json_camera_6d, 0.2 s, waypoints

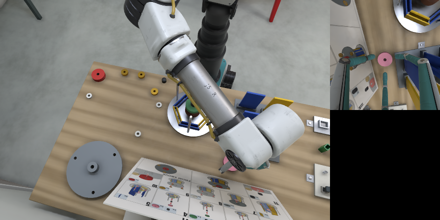R 215 155 682, 3 41 91, 82 -54 21, 69, tips 0 -41 200, 36 21 199, -35 21 200. Camera 738, -3 -41 -91
{"arm": {"position": [0.215, 0.155, 0.682], "rotation": [-0.577, -0.738, 0.350, 0.816, -0.537, 0.214], "gripper": 0.069, "thumb": [0.000, -0.041, 0.200], "index": [0.036, 0.021, 0.199], "middle": [-0.035, 0.021, 0.200]}}

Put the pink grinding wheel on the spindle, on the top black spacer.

{"arm": {"position": [0.215, 0.160, 0.693], "rotation": [-0.577, -0.738, 0.350, 0.816, -0.536, 0.214], "gripper": 0.060, "thumb": [0.000, -0.036, 0.200], "index": [0.032, 0.018, 0.199], "middle": [-0.031, 0.018, 0.200]}}
